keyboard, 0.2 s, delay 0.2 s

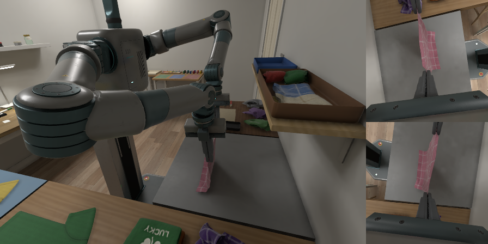R 76 421 512, 14 98 12, 95 -10 -28, 2. L 136 419 719, 5 98 -18, -95 10 28, 2. Camera 1377, -2 46 89, 100 5 0

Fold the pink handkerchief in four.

R> d15 f14 s4 L> d14 f14 s4
